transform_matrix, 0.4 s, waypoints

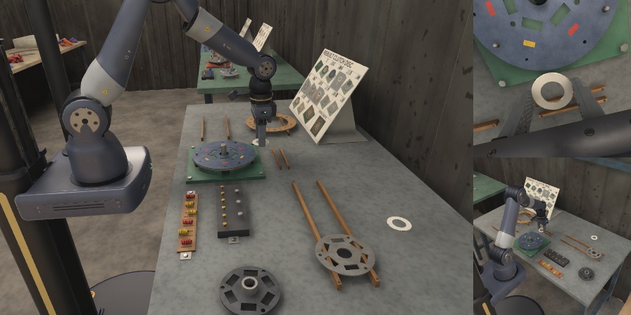R 521 103 87, -1 1 -100, 0 100 1, 51. Base. Camera 386 -814 498, 6 89 -46, 100 -8 -3
matrix: -1.000 0.001 -0.007 0.521 0.001 1.000 0.005 0.103 0.007 0.005 -1.000 0.087; gripper: 0.051
base: 0.000 0.000 0.000

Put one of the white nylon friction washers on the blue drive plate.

matrix: -1.000 0.002 -0.012 0.427 0.002 1.000 0.006 0.115 0.012 0.006 -1.000 0.087; gripper: 0.045
